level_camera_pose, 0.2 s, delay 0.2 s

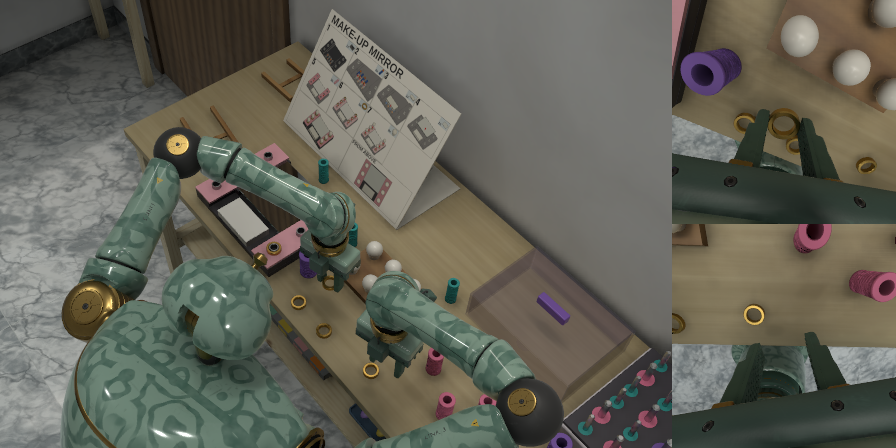R 95 1332 710, 0 100 -1, 80 -1 -60, 43. L -8 1364 909, 0 100 0, 80 0 -61, 31. Base. Camera 1438, 0 79 61, 100 0 0
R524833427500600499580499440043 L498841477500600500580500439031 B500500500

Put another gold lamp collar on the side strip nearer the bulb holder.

R518833436500600500579499439043 L485833494503600495576494435022
